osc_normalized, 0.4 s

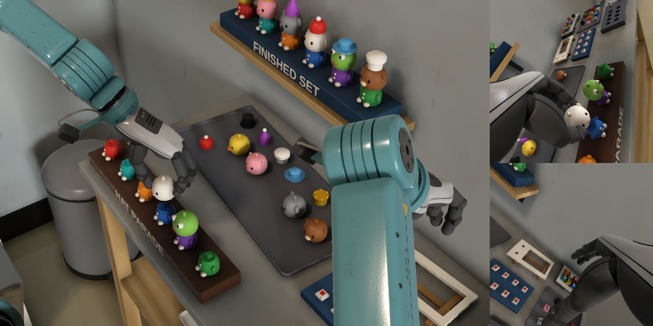R 570 -274 250, 0 0 -100, 100 0 0, 96, tips 15 -12 123, 21 106 124, 4 106 125. L 451 116 106, 0 0 -100, -71 71 0, 31, tips 14 -25 124, 23 -72 125, 5 -71 125. Base. Camera 120 -591 832, 43 61 -66, 82 -57 0

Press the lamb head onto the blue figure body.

[0.000, 0.000, 0.000, 0.000, 0.000, 0.000, -1.00, 0.000, 0.000, 0.000, 0.000, 0.000, 0.000, 0.000, 0.000, 0.000, -0.007, 0.007, -0.136, 0.000, -0.002, -0.063, 0.67, 0.000, 0.000, 0.000, 0.000, 0.000, 0.000, 0.000, 0.000, 0.000, 0.000, 0.000, 0.000]
